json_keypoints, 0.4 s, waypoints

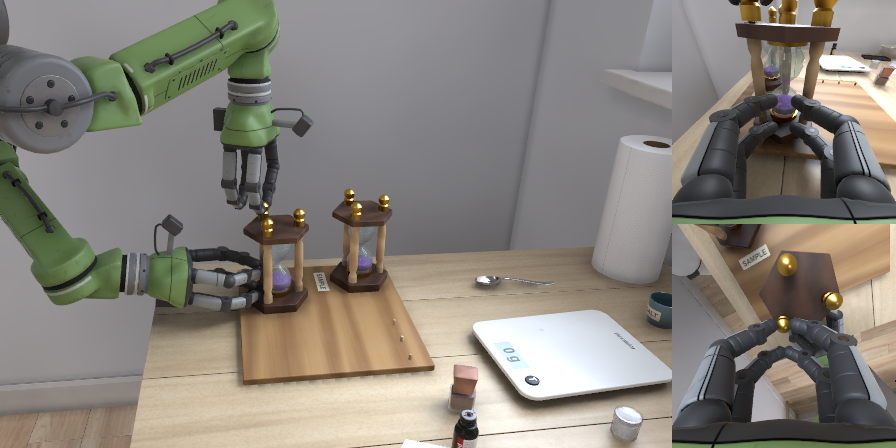R 441 125 159, 0 0 -100, -39 -92 0, 12, tips 18 -14 146, 18 14 146, -18 6 146, -18 -5 146. L 437 86 49, 98 11 -17, 11 -99 1, 13, tips 18 15 146, 18 -15 146, -18 -15 147, -18 15 146. Base. Camera 414 -733 506, 16 90 -41, 99 -16 4
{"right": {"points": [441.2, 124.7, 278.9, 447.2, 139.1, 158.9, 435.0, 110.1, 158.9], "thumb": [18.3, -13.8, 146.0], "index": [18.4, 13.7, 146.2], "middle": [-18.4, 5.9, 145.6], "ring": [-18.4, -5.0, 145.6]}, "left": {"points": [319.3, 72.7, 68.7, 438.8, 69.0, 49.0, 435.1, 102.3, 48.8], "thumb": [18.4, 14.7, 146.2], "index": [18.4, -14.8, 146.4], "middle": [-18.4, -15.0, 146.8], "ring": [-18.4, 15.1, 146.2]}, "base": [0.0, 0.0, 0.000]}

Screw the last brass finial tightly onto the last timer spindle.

{"right": {"points": [454.3, 135.0, 278.7, 463.6, 137.7, 158.7, 444.4, 132.3, 158.7], "thumb": [18.4, -3.4, 141.7], "index": [18.4, -2.7, 139.6], "middle": [-18.4, -8.3, 138.4], "ring": [-18.4, 9.6, 138.3]}, "left": {"points": [317.8, 75.5, 61.4, 436.9, 71.7, 39.5, 433.1, 105.4, 39.3], "index": [18.4, -15.4, 147.1], "middle": [-18.4, -17.1, 147.0], "ring": [-18.4, 15.1, 147.0]}}
